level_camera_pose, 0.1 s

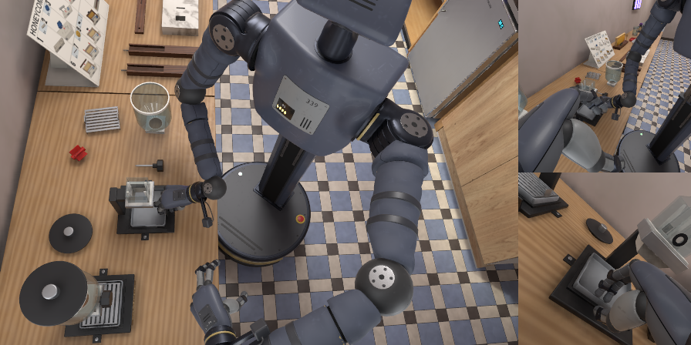R -131 1201 370, -25 97 1, -96 -24 -10, 11, tips 15 34 124, 25 61 125, 6 60 125, -10 42 57, -22 41 52. L 54 838 100, 39 76 52, 74 8 -67, 76, tips 15 -1 124, 23 -92 125, 7 -92 126, -10 -40 65, -21 -39 59. Base. Camera 2020, 13 91 40, 99 -15 0
R467800343475597501404476490011t500500500i500500500m500500500r500500500l500500500 L514709275539576552574508433076t500500500i500500500m500500500r500500500l500500500 B500500500

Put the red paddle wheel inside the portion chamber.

R471796339475597501404476490009t500501500i500498499m500499500r500500501l501500501
